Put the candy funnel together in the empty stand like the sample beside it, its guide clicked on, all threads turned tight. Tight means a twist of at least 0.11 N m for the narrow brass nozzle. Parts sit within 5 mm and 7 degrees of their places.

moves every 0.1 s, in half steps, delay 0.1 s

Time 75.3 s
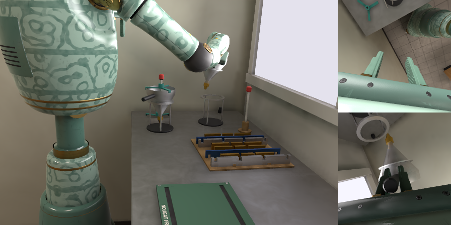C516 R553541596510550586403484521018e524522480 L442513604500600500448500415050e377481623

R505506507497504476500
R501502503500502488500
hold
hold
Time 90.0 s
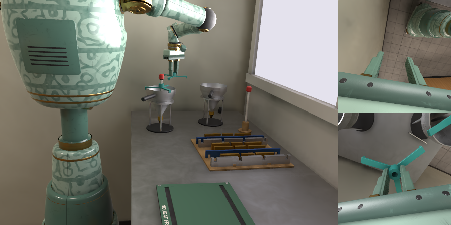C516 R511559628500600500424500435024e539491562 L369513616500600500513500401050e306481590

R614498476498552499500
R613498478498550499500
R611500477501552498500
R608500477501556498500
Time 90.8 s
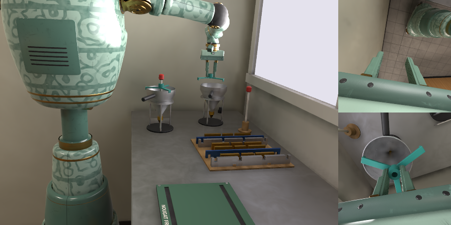C516 R558558618500600500401500513024e547488548 L369513616500600500513500401050e306481590

R513500498498514499500
R503500499500504500500
hold
R499498497
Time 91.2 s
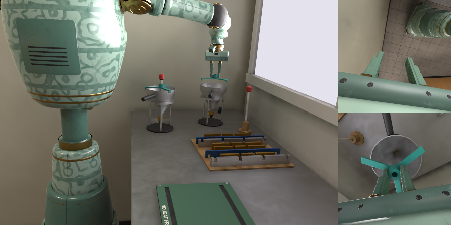C516 R561559618500600500402500522024e546488548 L369513616500600500513500401050e306481590

hold
R498502499
R495516497497500501500
R494528494494500503500
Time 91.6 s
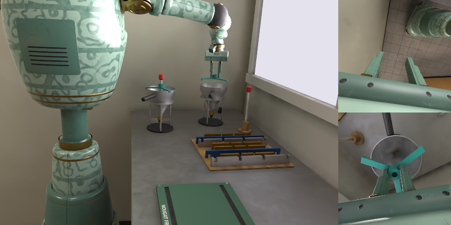C516 R560560617500600500402500522024e546489548 L369513616500600500513500401050e306481590

R496530495
R496524498
R498518499
R498516499
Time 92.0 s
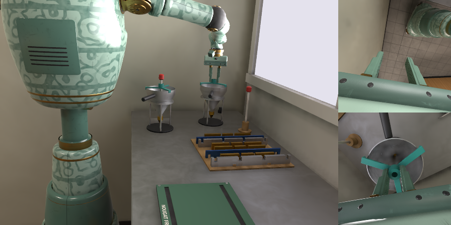C516 R560565617498600497402499522024e545491550 L369513616500600500513500401050e306481590

R498514499
R500514500
R500522500
R500526500
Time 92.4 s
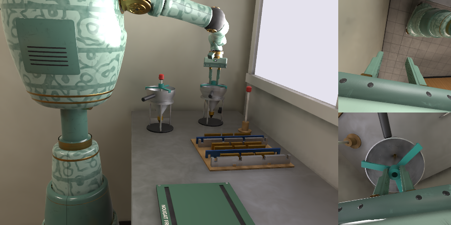C516 R559567617499600497402499522023e545492551 L368513615500600500513500401050e306481590

R501526498
hold
hold
R501516498
R499508497
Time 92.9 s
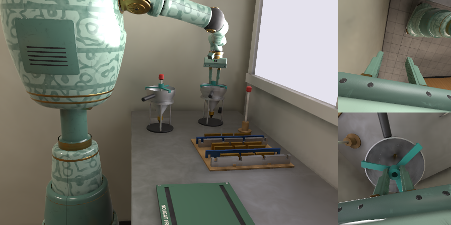C516 R559567617499600498402499522023e545492551 L368513615500600500513500401050e306481590

R499500497
R499494497
R499492497
hold
